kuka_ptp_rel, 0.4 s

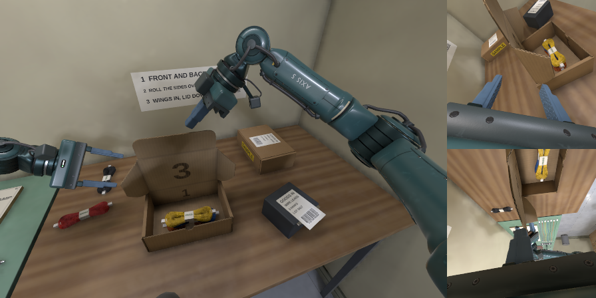R joints 80 33 -56 91 -83 81 -37, 519 -49 317, 13 64 -76, -99 0 -17, 0. L joints 71 51 -74 78 -44 61 53, 548 165 186, 10 -87 -49, -66 31 -69, 67. Torso joints 394. Base. Camera 113 -22 536, 77 -20 -60, -25 -97 0

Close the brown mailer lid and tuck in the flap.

R: PTP_REL {A1 -1.58, A2 0.65, A3 -0.43, A4 1.72, A5 -0.82, A6 -1.30, A7 0.28}
